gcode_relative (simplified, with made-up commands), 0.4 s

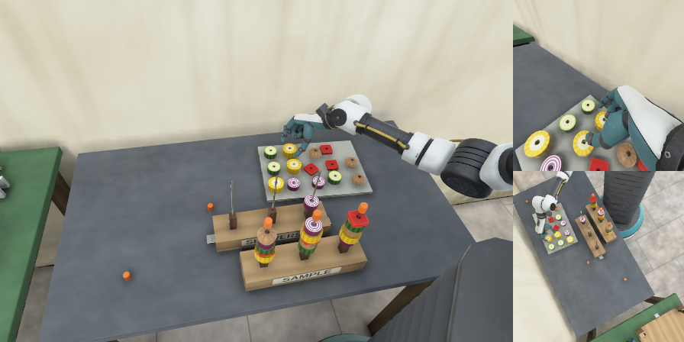R 560 -424 76, 22 45 -87, 88 -47 -1, 37, tips 15 11 124, 14 82 126, 6 44 74, -10 40 66, -22 39 60. Base. Camera 327 265 791, 29 -58 -76, -87 -48 4

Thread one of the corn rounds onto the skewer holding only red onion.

G91 G1 X6.1 Y-21.8 Z-15.3 A0.4 B-0.7 C-5.4 S37.3
